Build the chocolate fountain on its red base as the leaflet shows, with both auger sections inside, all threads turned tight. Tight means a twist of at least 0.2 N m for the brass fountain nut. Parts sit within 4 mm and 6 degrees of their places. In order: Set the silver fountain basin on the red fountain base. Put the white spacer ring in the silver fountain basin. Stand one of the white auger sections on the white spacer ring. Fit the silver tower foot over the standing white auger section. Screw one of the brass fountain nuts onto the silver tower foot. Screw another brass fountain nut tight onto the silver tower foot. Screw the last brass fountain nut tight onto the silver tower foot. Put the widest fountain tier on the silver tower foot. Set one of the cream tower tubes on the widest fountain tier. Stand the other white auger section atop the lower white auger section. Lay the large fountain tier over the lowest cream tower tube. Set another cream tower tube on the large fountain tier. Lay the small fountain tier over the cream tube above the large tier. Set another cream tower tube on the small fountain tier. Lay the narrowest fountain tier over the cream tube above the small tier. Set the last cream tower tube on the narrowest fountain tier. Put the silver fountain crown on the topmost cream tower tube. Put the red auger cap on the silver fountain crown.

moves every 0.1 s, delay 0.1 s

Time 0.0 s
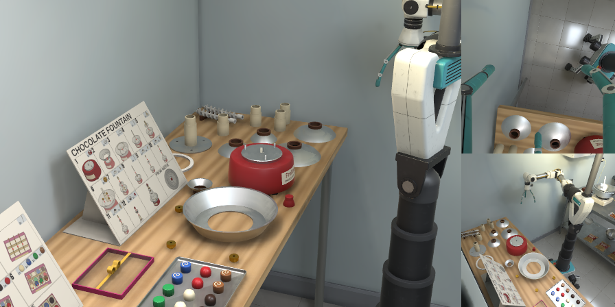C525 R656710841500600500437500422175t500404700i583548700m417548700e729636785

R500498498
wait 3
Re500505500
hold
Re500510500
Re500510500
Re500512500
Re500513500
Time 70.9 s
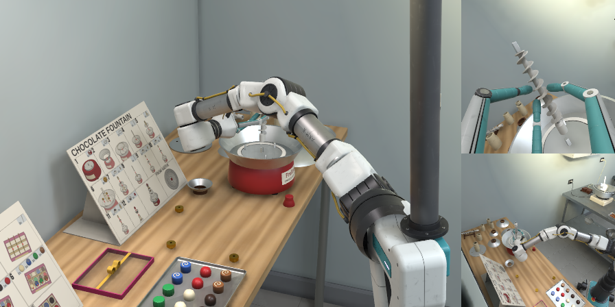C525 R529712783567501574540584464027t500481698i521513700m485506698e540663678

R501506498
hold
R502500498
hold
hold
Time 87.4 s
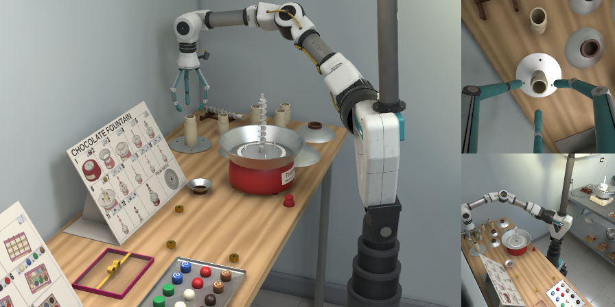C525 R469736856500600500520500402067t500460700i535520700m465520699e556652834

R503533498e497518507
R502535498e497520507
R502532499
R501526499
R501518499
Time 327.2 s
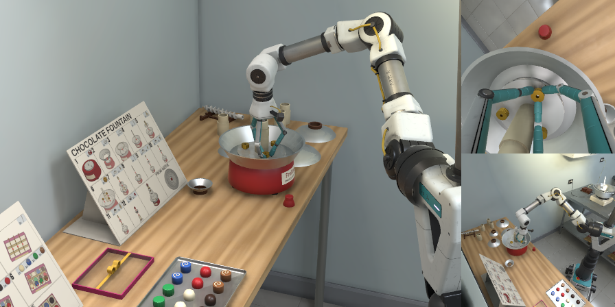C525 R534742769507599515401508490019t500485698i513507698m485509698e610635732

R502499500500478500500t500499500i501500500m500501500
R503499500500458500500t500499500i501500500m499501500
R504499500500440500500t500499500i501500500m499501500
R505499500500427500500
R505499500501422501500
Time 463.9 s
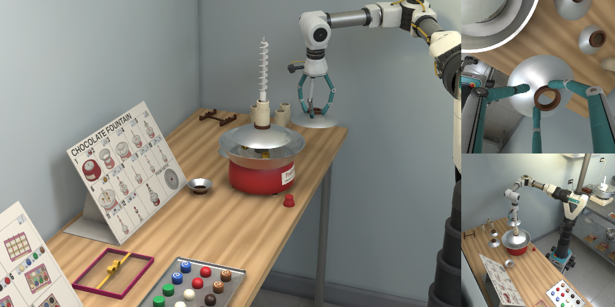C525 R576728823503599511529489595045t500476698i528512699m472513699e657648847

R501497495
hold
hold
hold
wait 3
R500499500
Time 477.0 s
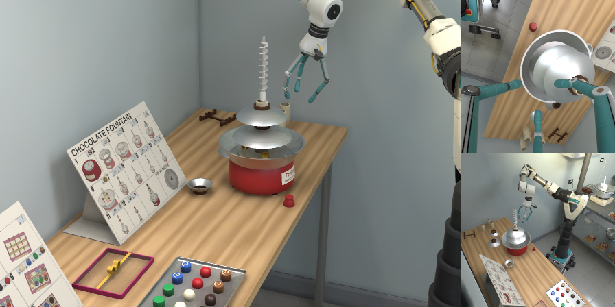C525 R559698786478597511413475543068t500460699i535521699m465520699e643617832

R499527575501513501500
R499530575501513500500
R499531575502513500500e521541520
R499533575502513500500
R499534575502513501500
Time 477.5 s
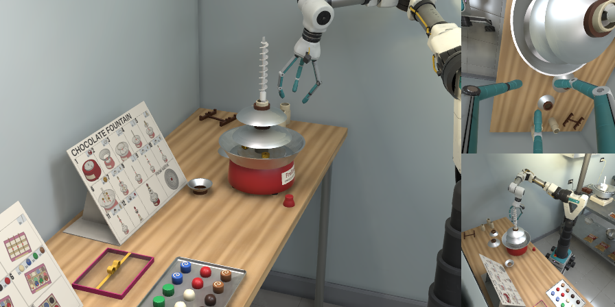C525 R558710815479597515422475557068t500460699i535521699m465520699e652631841

R499534575502513501500
R498533575502513501500
R499533574502513501500
R498533574502512501500
R499533575502512501500e498517503
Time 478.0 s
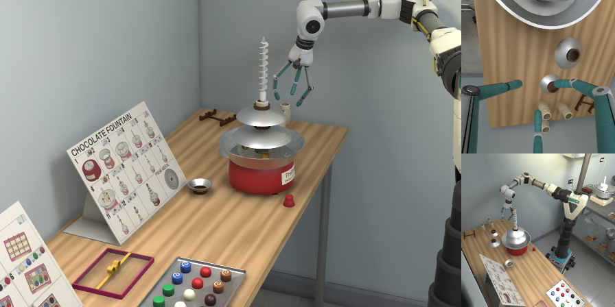C525 R557723845482596519433473570068t500460699i535521699m465520699e657643846

R498532575502513501500e493512501
R499533575501513501500
R499532574501513501500
R499529569502512502500
R499525561502510502500
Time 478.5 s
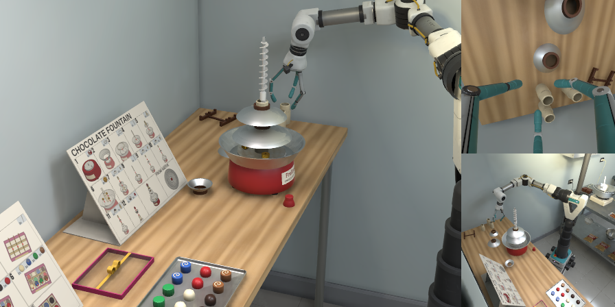C525 R556737874485596523446473580068t500460699i535521699m465520699e654647846

R500520548502508502500
R500513534502506501500
R500507520
hold
hold
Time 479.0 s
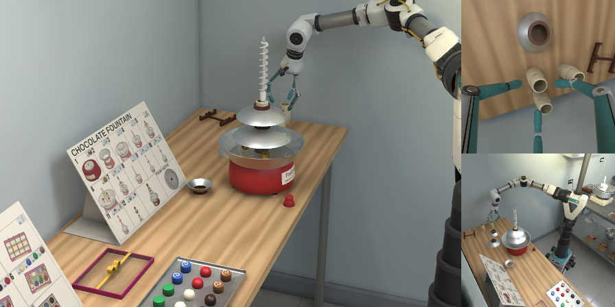C525 R555744891486596526454471584068t500460699i535521699m465520699e647648845

hold
R502498498
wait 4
R503498497
hold
hold
hold
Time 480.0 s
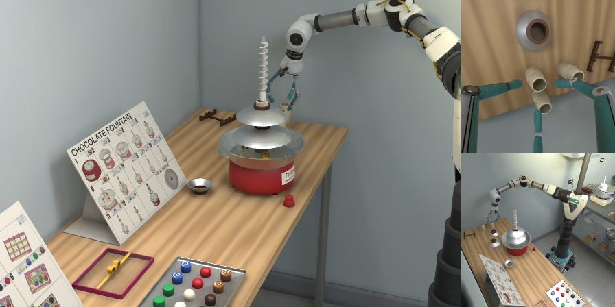C525 R555744891486596526454470584068t500460699i535521699m465520699e647648845

hold
R501502497
R501508496
R501517494
R500526493
R501533494
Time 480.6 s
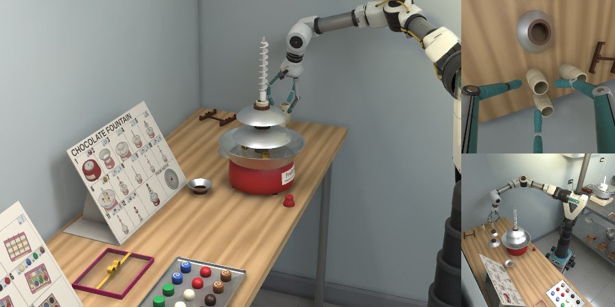C525 R555747890486596526454470584068t500460699i535521699m465520699e646648844

R501536495499500501500
R502533497
R502527498e486508497
R501518498e488506497
R501511498
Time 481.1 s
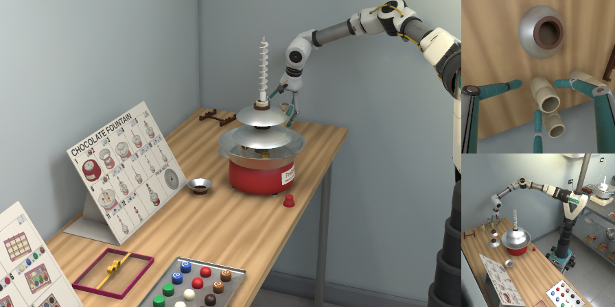C525 R554761889486596525454471584068t500460699i535521699m465520699e641651843

hold
hold
hold
hold
Rt500505500i495497500m505498500
Rt500511500i491494500m510495500
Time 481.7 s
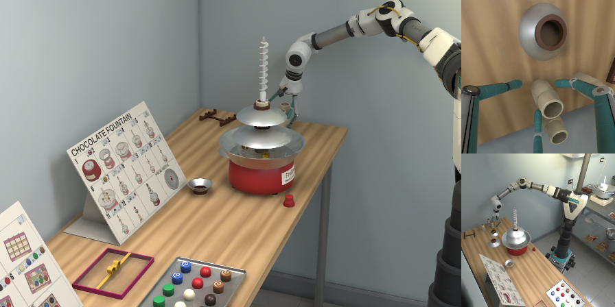C525 R554763889486596525454471584068t500460699i535520699m465520699e641651843

Rt500512500i490494500m510494500
Rt500511500i490494500m510494500
Rt500502499i496498499m504498499
Rt500503498i491496497m509496497
Rt500505498i487494496m513494496
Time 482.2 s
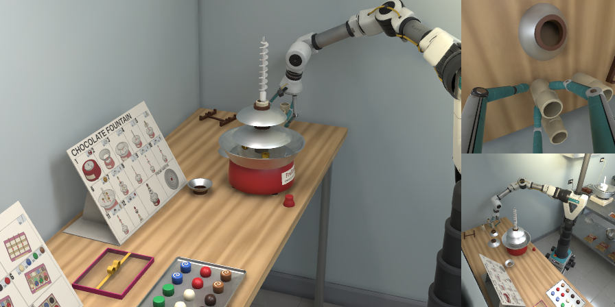C525 R554763889486596525454471584046t500474699i527514700m473514699e641651843

hold
hold
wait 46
R502495498
R502490498
R502481498
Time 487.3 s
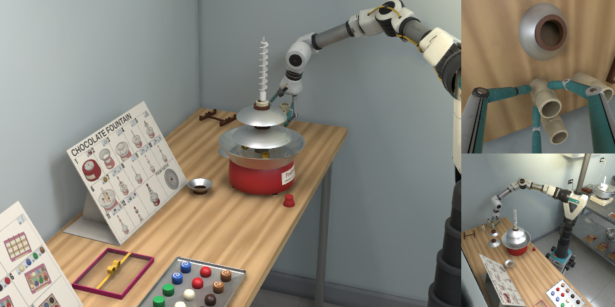C525 R554763889486596525454471584039t500479697i526511699m474511699e641651843

R502472497
R501463493500499500500
R500456488500498500500
R498449480500496499500
R497446471501495499500
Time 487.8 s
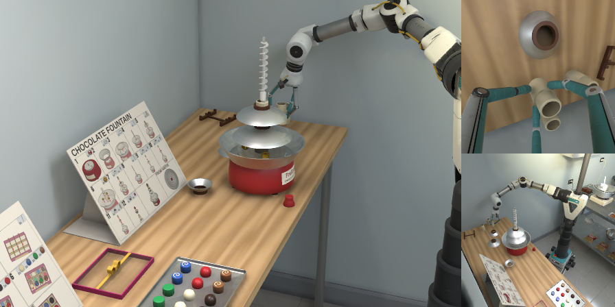C525 R554753888485596525454471584039t500479697i526511699m474511698e645648844

R496443463501493499500
R494442457500492500500e513485500
R494441453500491500500e511485499
R494441451500490500500e508484498
R494441451500490499500e504482496
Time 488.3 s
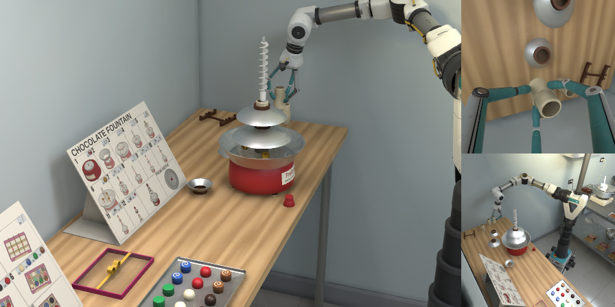C525 R552732875483596524446470579039t500479697i526510699m474511698e651641844

R493441451500490499500
R493441451500490499500
R493441451500490500500
R493442451500490500500
R493441450500490500500
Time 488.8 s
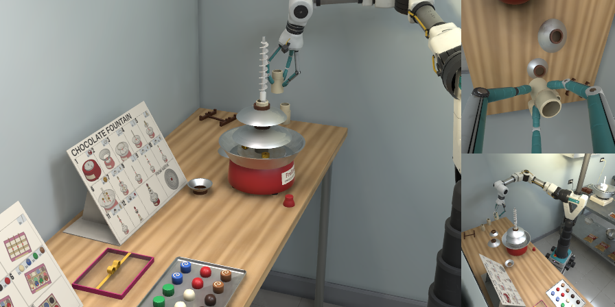C525 R548710857480596522436470571039t500479697i526510699m474511698e652632842

R493441451500490500500
R492442450499490500500
R493441451499490500500
R492441451500490500500
R493441451500490500500e488474482
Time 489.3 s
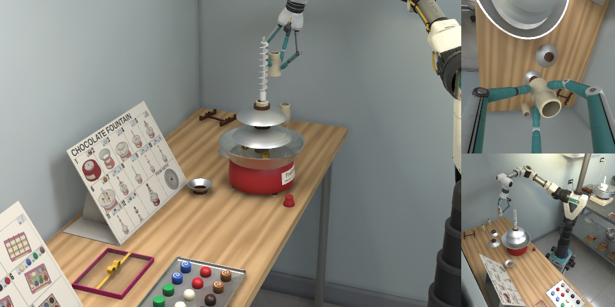C525 R545688838477596519427470562039t500479697i526510699m474511698e650621836

R492441451500490500500e487474481
R493442451500490500500e486475480
R493442451500490500500
R493442451500490500500
R492441450500490500500
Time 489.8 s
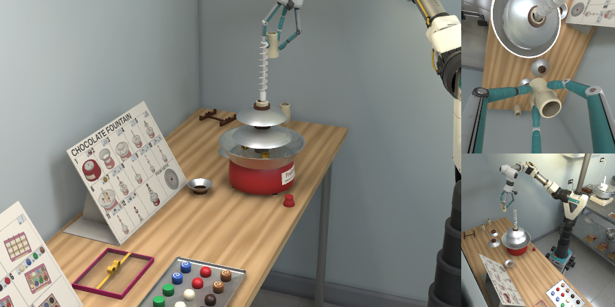C525 R542666820475596516420470552039t500479697i526510699m474511698e646609828

R492442450500490500500
R492443450500490500500
R492447449500490500500
R492453448500490500500
R492465449500490500500e479492479
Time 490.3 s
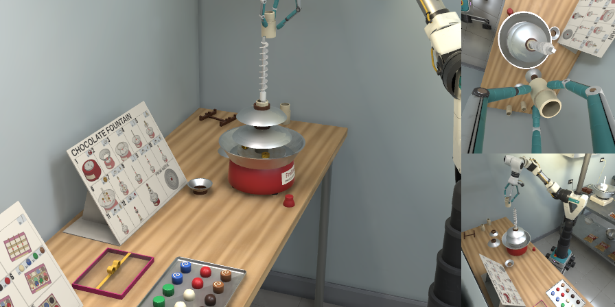C525 R538645801474596513413471541039t500479697i526510699m474511698e640598816

R493477453500491500500e479499486
R495490462499492500500
R497498473500494500500
R499500483
R500500490
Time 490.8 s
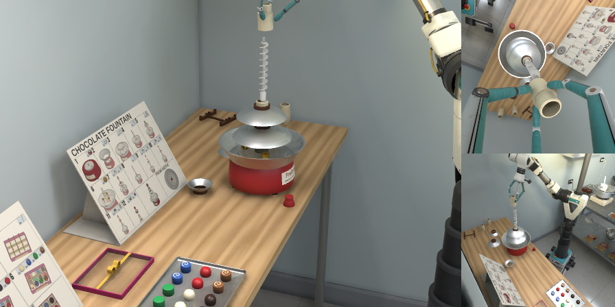C525 R535636784473596509409471531039t500479697i526510699m474511698e633595809

hold
hold
hold
hold
hold
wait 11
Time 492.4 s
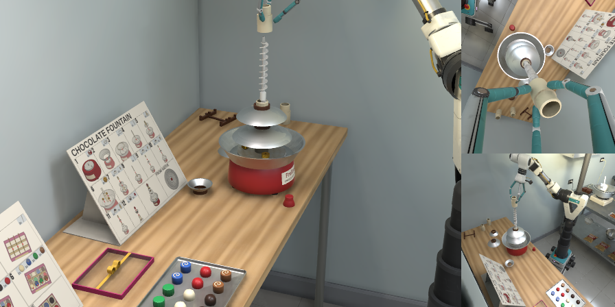C525 R535637782472596509409471529039t500479697i526510699m474511698e633595809

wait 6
R502501499500500501500
R502504499500500502500
R503510499500500503500
R503516499500500504500
R502523498
R502529498
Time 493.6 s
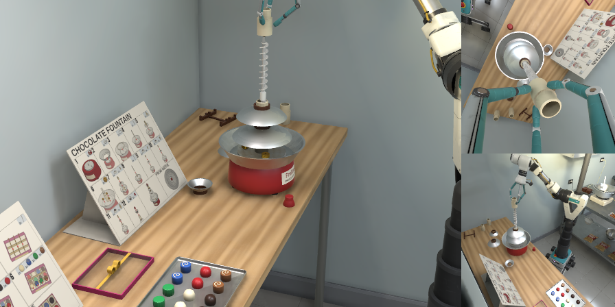C525 R535640782469595509410468529039t500479697i526510699m474511698e634596811

R502534498
R501537499
R501541499
R502545498
R502549498
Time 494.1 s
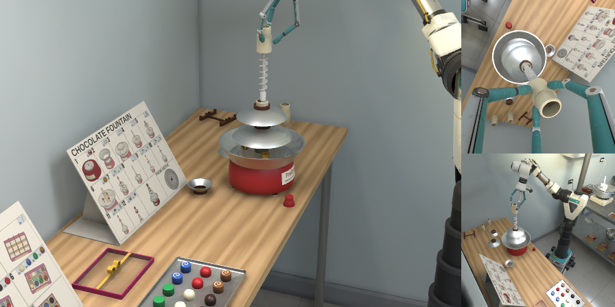C525 R535654782469594509410467529039t500479697i526510699m474511698e635600816

R502550498e497520516
R501551498
R501552499
R501552499
R502551498
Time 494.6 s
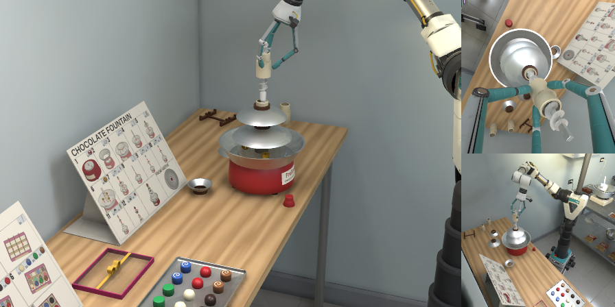C525 R535674782469594509410467529039t500479697i526510699m474511698e634606820

R502545498
R502538498
R501529499
R502521498
R501515499
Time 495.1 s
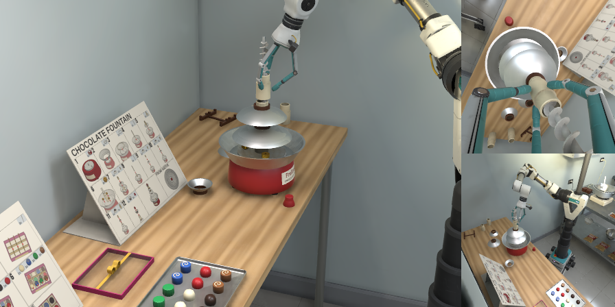C525 R535691782469594509410467529039t500479697i526510699m474511698e632611823

R502512498
R501508498
R501505498
R501502499
hold
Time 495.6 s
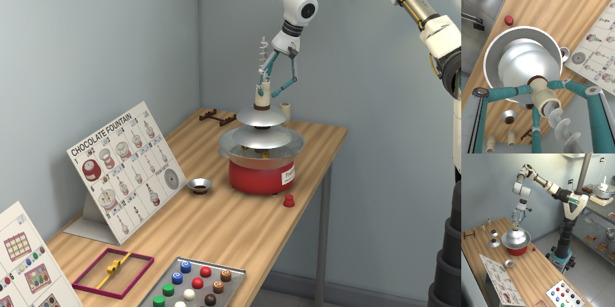C525 R535695782469595509410467529039t500479697i526510699m474511698e631612823

hold
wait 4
R501499499
hold
hold
hold
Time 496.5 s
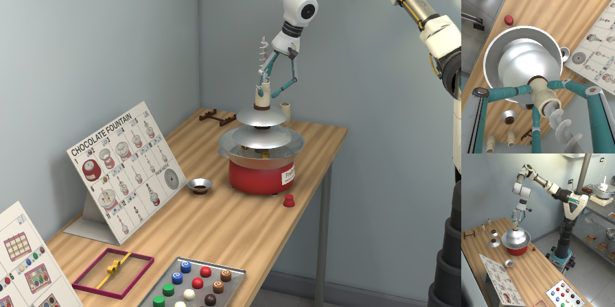C525 R535695782469594509410467529039t500479697i526510699m474511698e631612823

R501498499
hold
hold
hold
hold
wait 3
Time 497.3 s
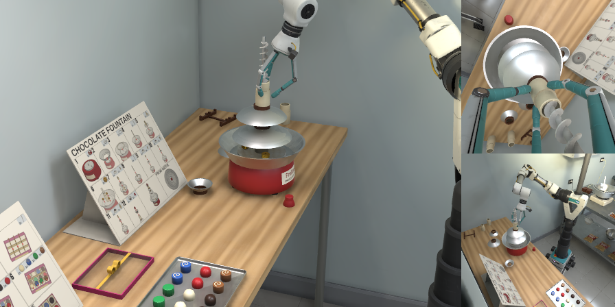C525 R535695782469595509410467529039t500479697i526510699m474511698e631612823

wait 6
Rt500495501i493501499m507501499
Rt500487502i502506500m498506500
Rt500483502i507509501m493508501
Rt500487501i508508501m492508501
hold
Ri502501500m498501500
